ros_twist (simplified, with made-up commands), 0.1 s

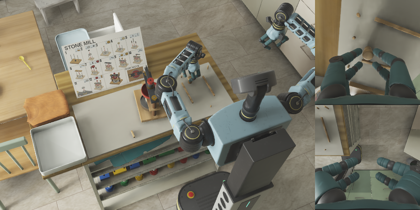R 408 -358 298, 0 0 -100, 1 -100 0, 34, tips 19 -25 109, 19 25 110, -19 25 109, -19 -26 110. L 544 0 68, 0 0 -100, -96 -29 0, 23, tips 19 19 131, 19 -19 131, -19 -19 131, -19 20 131. Base. Camera -533 636 1649, 51 -21 -83, -37 -93 1

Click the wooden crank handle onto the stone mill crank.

right_twist: {linear: {x: 0.000, y: 0.000, z: 0.000}, angular: {x: 0.00, y: 0.00, z: 0.00}}
right_gripper: {position: 0.034}
right_thumb: {thumb_x: 0.000, thumb_y: 0.000, thumb_z: 0.000}
right_index: {index_x: 0.000, index_y: 0.000, index_z: 0.000}
right_middle: {middle_x: 0.000, middle_y: 0.000, middle_z: 0.000}
right_ring: {ring_x: 0.000, ring_y: 0.000, ring_z: 0.000}
left_twist: {linear: {x: 0.001, y: 0.006, z: -0.041}, angular: {x: 0.00, y: 0.00, z: 0.00}}
left_gripper: {position: 0.023}
left_thumb: {thumb_x: 0.000, thumb_y: 0.000, thumb_z: 0.000}
left_index: {index_x: 0.000, index_y: 0.000, index_z: 0.000}
left_middle: {middle_x: 0.000, middle_y: 0.000, middle_z: 0.000}
left_ring: {ring_x: 0.000, ring_y: 0.000, ring_z: 0.000}
cmd_vel: {linear: {x: 0.000, y: 0.000}, angular: {z: 0.00}}
